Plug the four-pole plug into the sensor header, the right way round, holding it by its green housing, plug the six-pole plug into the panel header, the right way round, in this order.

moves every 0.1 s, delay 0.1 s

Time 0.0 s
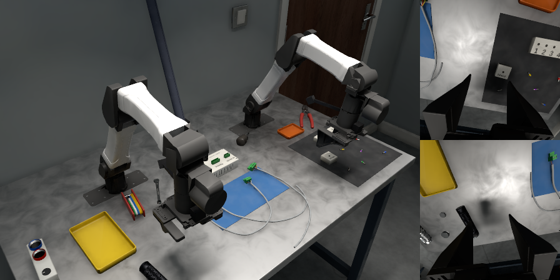C534 R480670412499600502577500564075 L595675506499600501577500564075

hold
L496501496
L489502491501501501495
L478504483501501503500
L466506473502502504494
L456508468503503505500
L450507468504503505495
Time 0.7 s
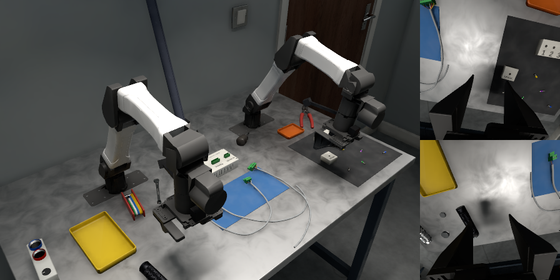C534 R480670412499600502577500564075 L589676501497600501578502563064

L447507471504503504500
L445506473504503504495
L442506476505503504500
L440506478506503504495
L439508484506503503500
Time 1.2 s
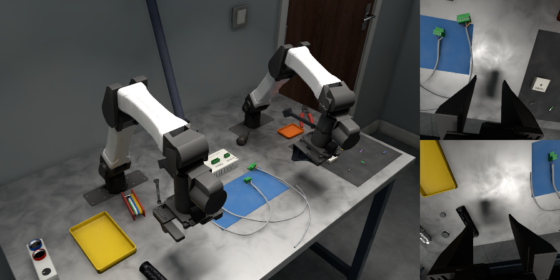C534 R480670412499600502577500564075 L566679488491599507581504559054

L439510489506503503495
L439510494507503502500
L441509496507503502494
L447508497506502501500
L456506498505502501500
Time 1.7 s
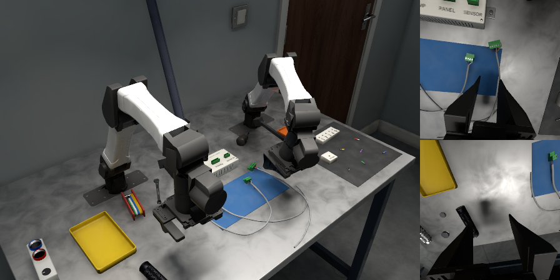C534 R480670412499600502577500564075 L541682483487598515583502556038

L470503501
L483501503504501500500
hold
hold
hold
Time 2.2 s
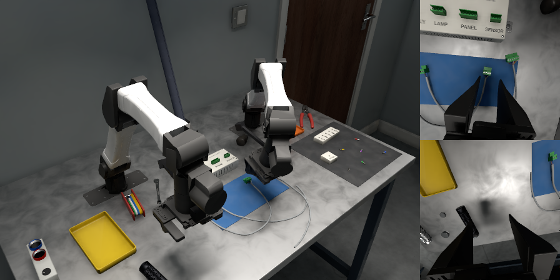C534 R480670412499600502577500564075 L529684481487598517584502554038

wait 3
L499504505506500502500
L498510503507500504500
L496517502509500505500
L498519504511500506500
L499517506511500505500
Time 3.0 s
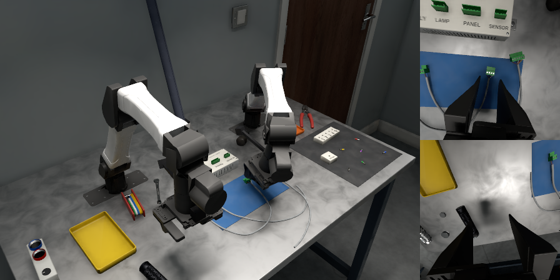C534 R480670412499600502577500564075 L528688479484597519584504554038

L500514509511500504500
L500509513511500503500
L500506515511500503462
L500502516
hold
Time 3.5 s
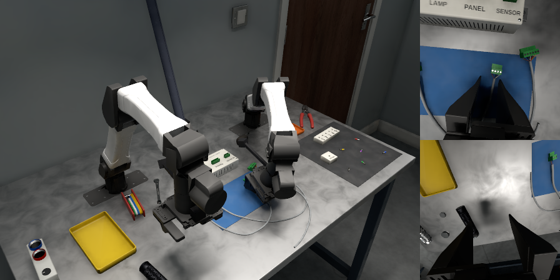C534 R480670412499600502577500564075 L528696476478595523584506554025

hold
L499497516
hold
hold
L500500500500500500500
hold
hold
hold
L500500500500500500500
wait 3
L500500500500500500535
hold
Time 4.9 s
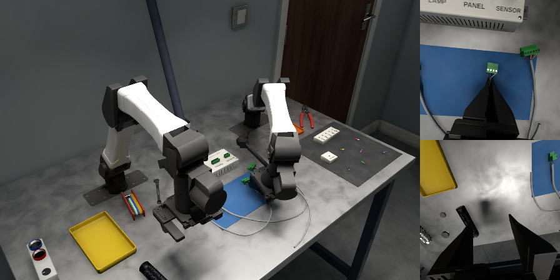C534 R480670412499600502577500564075 L528696476478595522584507554004

hold
hold
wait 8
L504500517504501496500
L503499529507501495500
L503499532509501496500
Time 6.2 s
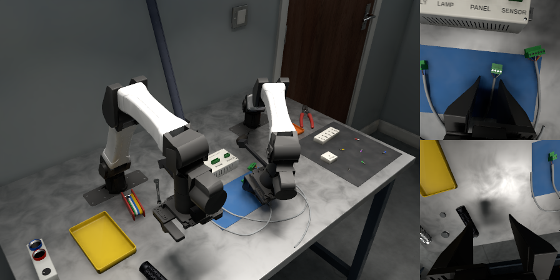C534 R480670412499600502577500564075 L526696475476595521583509554039

L501499522507501497500
L499499512505500497500
L499498509504500497500
L500498507503500498500
L501498505
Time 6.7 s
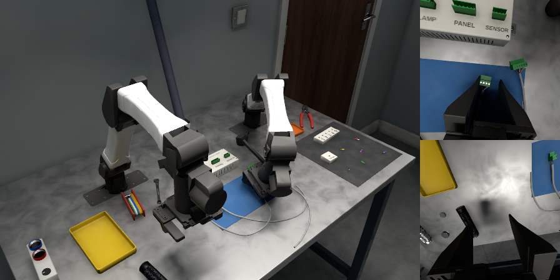C534 R480670412499600502577500564075 L526696484480593531584500554039

hold
L501498503501501499461
hold
hold
hold
hold
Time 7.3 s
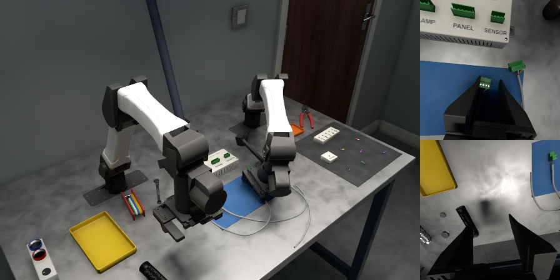C534 R480670412499600502577500564075 L526696485480593532584500554039

hold
hold
hold
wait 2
L502499502500500499515
hold
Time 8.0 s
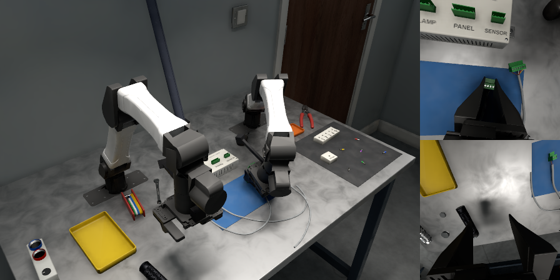C534 R480670412499600502577500564075 L526696485479593531584500555020

hold
hold
L502499499499501498500
L505499496497501498500
L507499492496500499500
L505499489494500500500
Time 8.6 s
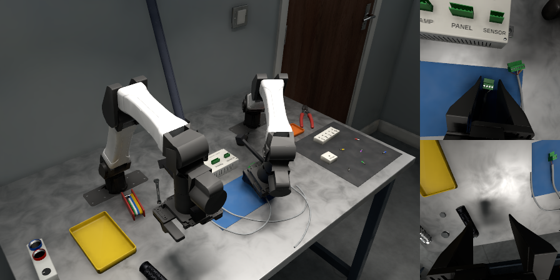C534 R480670412499600502577500564075 L527696485481593531584499555035

L505498489
L504499492496500500500
hold
hold
hold
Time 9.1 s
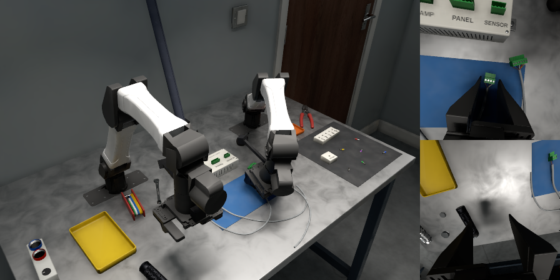C534 R480670412499600502577500564075 L528696482481594527584502555035

L502499495
L503500493498500500465
hold
L502501497
hold
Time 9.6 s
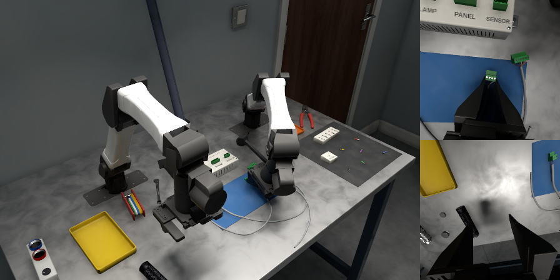C534 R480670412499600502577500564075 L529696481481595525584503555019

L501501499
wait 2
L502493499497500498500
L501484499494500495500
L500472500490499491500
L495463502486498488500
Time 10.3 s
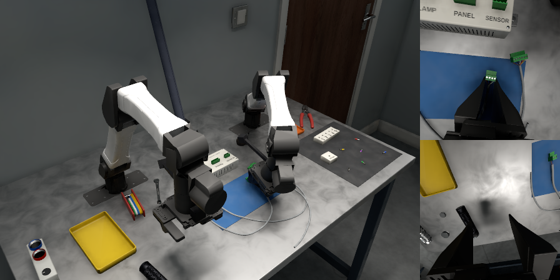C534 R480670412499600502577500564075 L529693481484596522584502555019

L486462508484498486500
L479467515483498484500
L475475523483499484500
L473482528483498484500
L475486529481498485500
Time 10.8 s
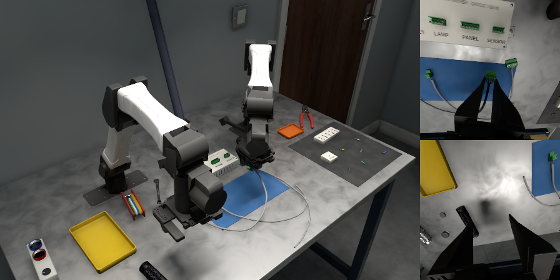C534 R480670412499600502577500564075 L522680486505600500582496557019

L477488529480497487500
L482489529479497489500
L486489528479497492500
L490492524482498494500
L494495517486499497500
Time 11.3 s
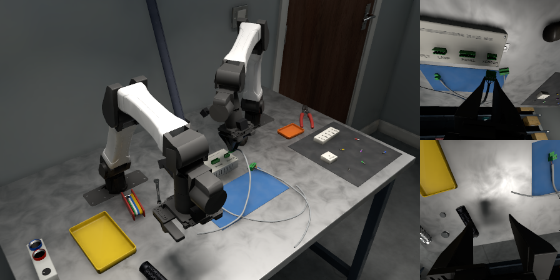C534 R480670412499600502577500564075 L513674498523594473579498561019

L497498510491499498500
hold
hold
hold
hold
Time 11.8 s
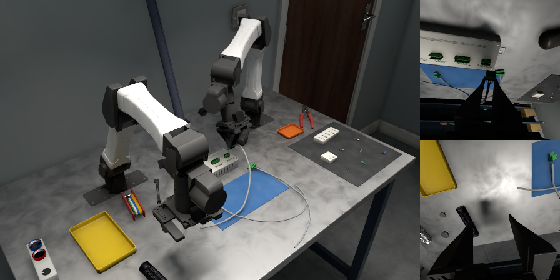C534 R480670412499600502577500564075 L512674502526590465578502562019

L496503498496498504500
L494507497495497507500
L493509498496497506500
L495507498
L498504499498499502500
L498503500
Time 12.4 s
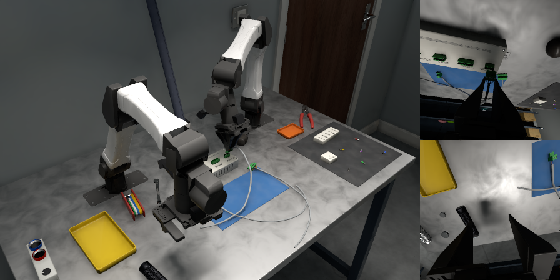C534 R480670412499600502577500564075 L510677501522590462576508564019

hold
hold
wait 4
L500499498500500500500
L500499497500500499500
L499500496
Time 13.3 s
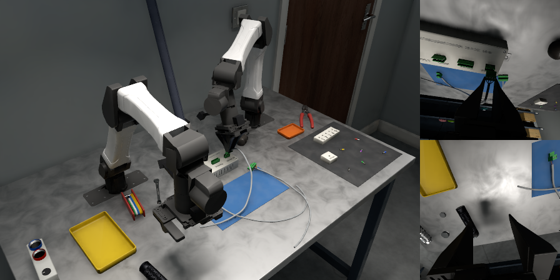C534 R480670412499600502577500564075 L510677501522590461576509564019

L500501495499499500500
L499504498
L500506500500500500500
hold
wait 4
L500509509504501499507
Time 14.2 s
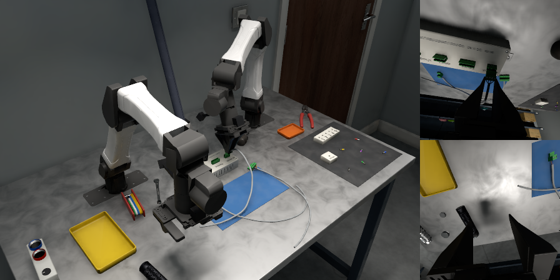C534 R480670412499600502577500564075 L510678500522589461576509564019

L499512517508502498500
L497514523510503499500
L496515528512504499500
L494517531513504499500
L492518534514504500500
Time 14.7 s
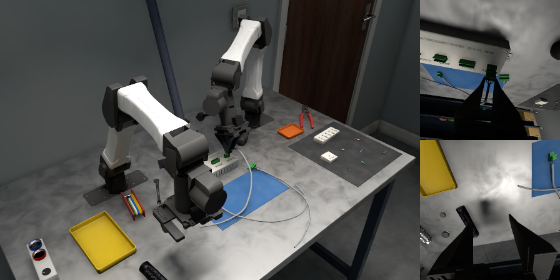C534 R480670412499600502577500564075 L509678501521590461577509564020

L492519536
L493521538516504500500
L494523539518504500500
L496524540519504500500
L498525540
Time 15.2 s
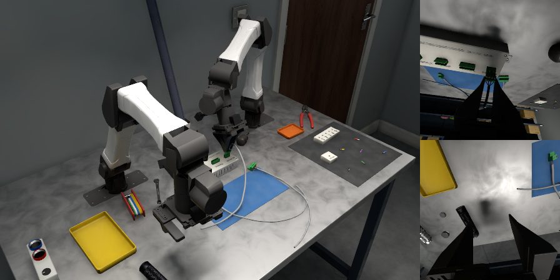C534 R480670412499600502577500564075 L507678503522589461577509563020

L500525539520503500507
hold
hold
hold
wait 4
L504520534517502498490
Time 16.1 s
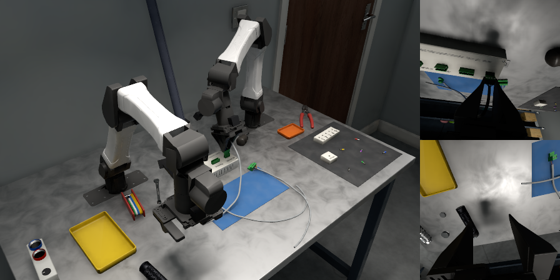C534 R480670412499600502577500564075 L506680505520591463578509562020

L505520532
L512521520518500500500
L519523508519497501500
L522531509520497498500
L524538514519496493500
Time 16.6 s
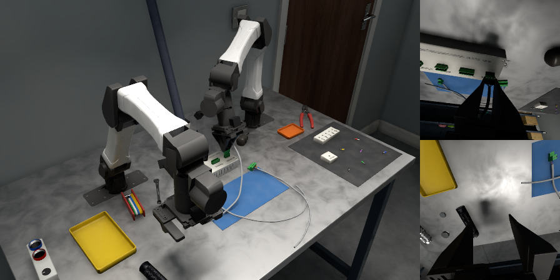C534 R480670412499600502577500564075 L507680504517593467577508563020

L526542517517496489500
L528546519517497487500
L526546523517498487500
L524543527517498488500
L525541525
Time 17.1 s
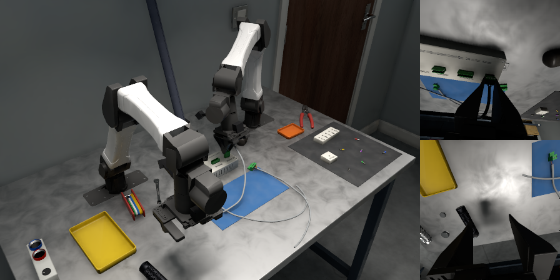C534 R480670412499600502577500564075 L508683504515596475577505564020

L527541522515498487500
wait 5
L519526514509498491500
L511512506504499494500
L503500499500500498500
L496490494496500501500
L496492496497500501500
L499496499499500500515
L499498500500500500500
hold
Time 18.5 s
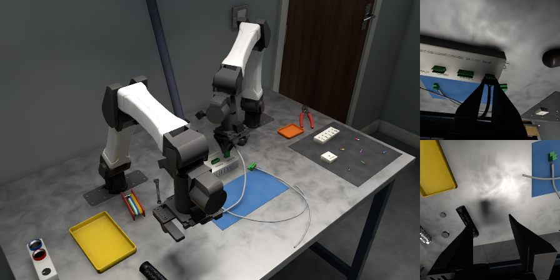C534 R480670412499600502577500564075 L507681503514595473577506564028

hold
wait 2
L497488499499500500500
L495477499498500501500
L493462500497500501500
L493450502497500502500
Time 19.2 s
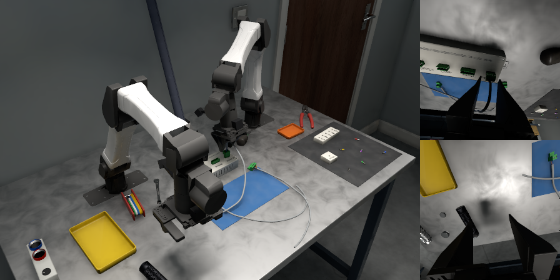C534 R480670412499600502577500564075 L506677503514595473577507564035

L497444505499499502500
L502448507503499503500
L509473504509498505500
L516499498515497506503
L522522493519495508500
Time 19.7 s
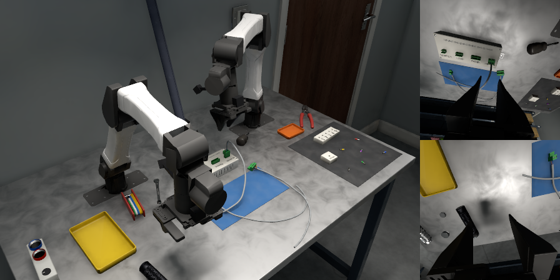C534 R480670412499600502577500564075 L507659505509597476576509565035

L523531491521495509506
L524528492519494511500
L525525493517494513500
L525523493516493514500
L524522492515492516505
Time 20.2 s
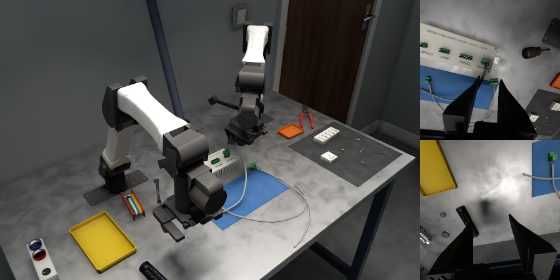C534 R480670412499600502577500564075 L517672502495600504570500572041

L524522492513492517500
L524520494511491517503
L524518494509491517500
L524515494508490517500
L521512494506491515500
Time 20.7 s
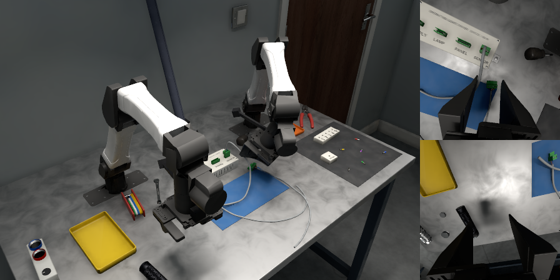C534 R480670412499600502577500564075 L527682500469593520560503580049

L518508495503493511500
L512505497502496507500
hold
hold
hold
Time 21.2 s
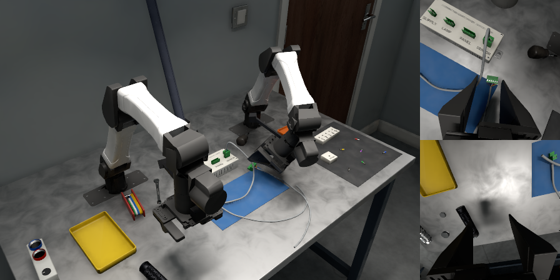C534 R480670412499600502577500564075 L532684498455587520553508584049

hold
L503507501501500499500
L505513502502500499500
L507521503502500498500
L508526503502501498500
L507525503501501498500
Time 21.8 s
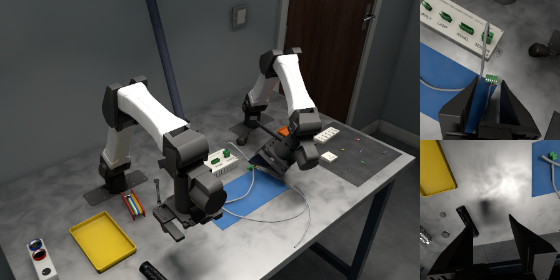C534 R480670412499600502577500564075 L533688499456587522553506584049

L506522502
L505519501500500498500
L505517500
L505514499
hold
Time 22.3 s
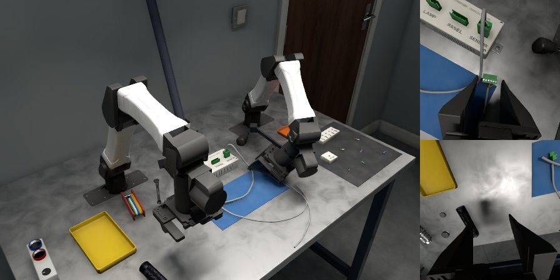C534 R480670412499600502577500564075 L533694500456586524554504584049

hold
L506508497498500497460
L506508497498500497460
L506508497499500497460
L506508498499501497468
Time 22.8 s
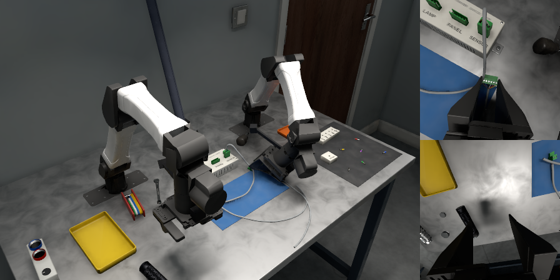C534 R480670412499600502577500564075 L533694500454586523553505585031

R500500500 L500501499499500500508
hold
hold
hold
hold
L505509497498501497474
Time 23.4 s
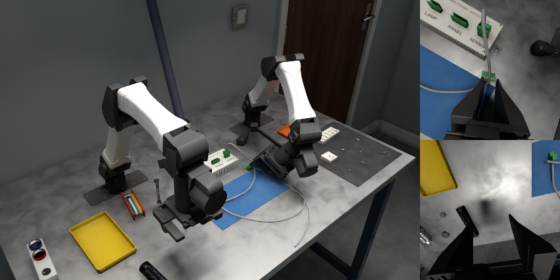C534 R480670412499600502577500564075 L533693501454585524553504585026

L508514495497501496500
L507513495
L506510498499501497500
L506510498
hold
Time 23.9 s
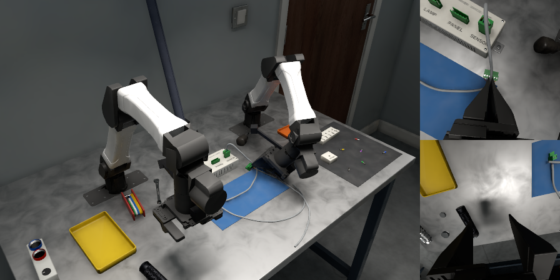C534 R480670412499600502577500564075 L533695500455586523553505585004

hold
hold
L504501498499501497508
L501493496499501498500
L497488490
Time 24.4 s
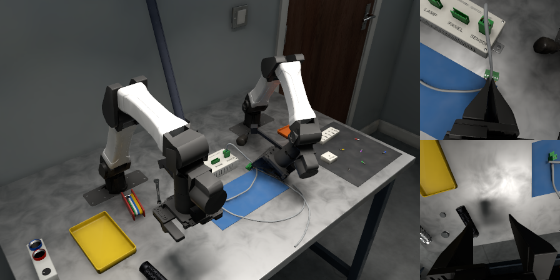C534 R480670412499600502577500564075 L533694500455586523553505585005

L490486482499500498500
L482489475
L477494473
L477498476
L480499480502500501530
